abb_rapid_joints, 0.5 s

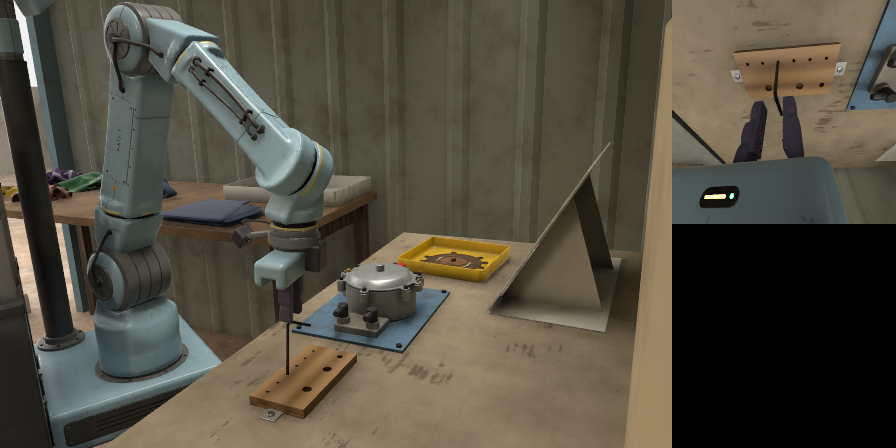R joints 66 13 -2 117 -18 63 -32, 207 -358 117, -5 5 -100, 78 62 0, 20. Torso joints 389. Base. Camera -103 -985 405, 51 83 -24, 85 -53 -4
MoveAbsJ [65.7,12.8,-1.6,117.3,-18.1,62.8,-32.2], vmax, fine, tool0;
g_MoveTo 20.0;
Set_torso [389.3];
Set_base [0.0,0.0,0.0];

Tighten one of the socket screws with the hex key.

MoveAbsJ [66.3,16.8,-2.2,121.6,-14.3,53.3,-30.4], vmax, fine, tool0;
g_MoveTo 0.0;
Set_base [-0.1,-0.1,0.0];
